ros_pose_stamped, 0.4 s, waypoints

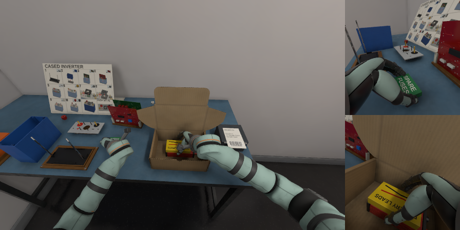R 505 -1 64, 5 47 -88, 100 -1 5, 68, tips 13 -2 105, 18 79 106, 3 80 106. L 544 323 24, 67 7 -74, 0 -100 -10, 52, tips 13 -7 105, 18 -69 106, 3 -74 106. Base. Camera 151 5 569, 74 4 -67, 5 -100 -1
right_pose: {position: {x: 0.5052, y: -0.0006, z: 0.0641}, orientation: {x: -0.685, y: -0.687, z: -0.190, w: 0.152}}
right_gripper: {position: 0.0685}
right_thumb: {thumb_x: 0.0127, thumb_y: -0.0015, thumb_z: 0.1047}
right_index: {index_x: 0.0176, index_y: 0.0794, index_z: 0.1055}
right_middle: {middle_x: 0.0034, middle_y: 0.0797, middle_z: 0.1055}
left_pose: {position: {x: 0.5436, y: 0.3228, z: 0.0244}, orientation: {x: -0.932, y: 0.018, z: -0.360, w: 0.046}}
left_gripper: {position: 0.0520}
left_thumb: {thumb_x: 0.0133, thumb_y: -0.0071, thumb_z: 0.1048}
left_index: {index_x: 0.0178, index_y: -0.0691, index_z: 0.1059}
left_middle: {middle_x: 0.0032, middle_y: -0.0744, middle_z: 0.1056}
base: {forward: 0.0000, left: 0.0000, turn_left: 0.000}

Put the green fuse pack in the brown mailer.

right_pose: {position: {x: 0.4860, y: -0.0300, z: 0.1241}, orientation: {x: -0.683, y: -0.685, z: -0.201, w: 0.157}}
right_gripper: {position: 0.0689}
right_thumb: {thumb_x: 0.0128, thumb_y: -0.0014, thumb_z: 0.1047}
right_index: {index_x: 0.0175, index_y: 0.0801, index_z: 0.1055}
right_middle: {middle_x: 0.0034, middle_y: 0.0804, middle_z: 0.1055}
left_pose: {position: {x: 0.5300, y: 0.2894, z: 0.0744}, orientation: {x: -0.925, y: 0.112, z: -0.362, w: 0.009}}
left_gripper: {position: 0.0370}
left_thumb: {thumb_x: 0.0131, thumb_y: -0.0194, thumb_z: 0.1038}
left_index: {index_x: 0.0176, index_y: -0.0637, index_z: 0.1057}
left_middle: {middle_x: 0.0032, middle_y: -0.0658, middle_z: 0.1050}
base: {forward: 0.0001, left: 0.0002, turn_left: 0.000}
